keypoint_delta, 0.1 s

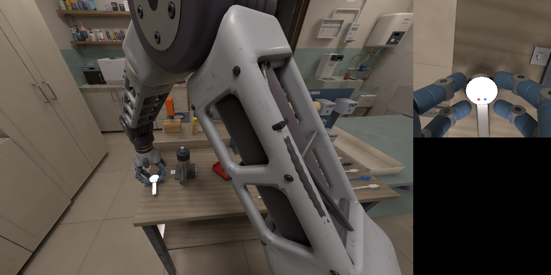R -219 457 383, 0 100 0, 96 0 27, 29, tips 18 -25 145, 18 21 144, -18 21 144, -18 -21 144. Camera 493, 0 56 83, 100 0 0

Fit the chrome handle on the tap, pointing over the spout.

R500514500480499495520499506t500491502i500512502m500512502r500488502
